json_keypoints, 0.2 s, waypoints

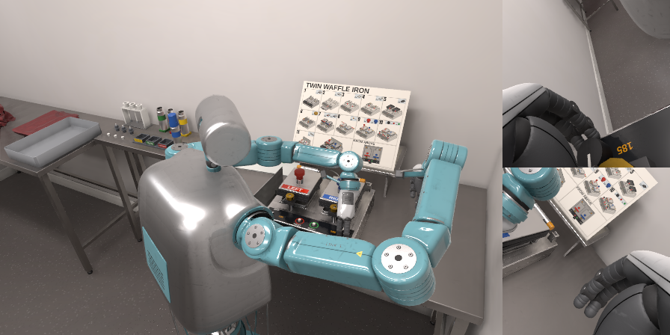R 494 -343 291, 0 0 -100, 77 64 0, 34, tips 15 22 125, 23 71 126, 6 71 125. L 411 -167 101, -2 -1 -100, 72 69 -2, 24, tips 13 -28 124, 24 -67 125, 5 -68 124. Base. Camera -252 -741 909, 43 72 -54, 82 -56 -9
{"right": {"points": [493.1, -343.1, 411.2, 472.8, -360.7, 291.2, 514.4, -325.8, 291.3], "thumb": [15.4, 21.8, 124.5], "index": [23.5, 71.0, 126.0], "middle": [6.4, 71.3, 125.4]}, "left": {"points": [413.0, -166.2, 220.7, 426.5, -152.1, 100.3, 394.6, -182.8, 101.3], "thumb": [13.2, -27.8, 123.6], "index": [24.2, -66.7, 124.8], "middle": [5.3, -67.6, 124.3]}, "base": [0.0, 0.0, 0.000]}

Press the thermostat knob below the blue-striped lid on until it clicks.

{"right": {"points": [492.9, -343.1, 411.1, 472.5, -360.8, 291.1, 514.2, -325.8, 291.2], "thumb": [15.5, 21.7, 124.5], "middle": [6.4, 71.2, 125.4]}, "left": {"points": [413.2, -166.5, 223.8, 421.2, -157.2, 103.5, 400.7, -178.4, 104.1], "thumb": [19.0, -61.1, 109.6], "index": [21.5, -50.7, 119.6], "middle": [5.1, -51.4, 118.0]}, "base": [0.1, -0.2, 0.000]}
